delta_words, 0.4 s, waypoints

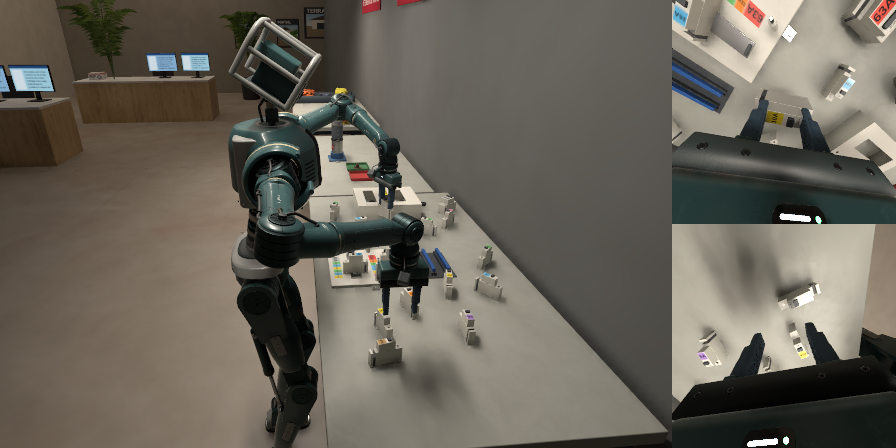R 151 607 833, 0 100 0, -100 0 -9, 58. L 182 583 1442, 0 100 1, -49 -1 87, 43. Base. Camera 752, 0 42 91, 100 0 0

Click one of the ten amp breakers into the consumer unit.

R right 0 L left 53 down 1 near 111 ccw 29 close 10 B500500500
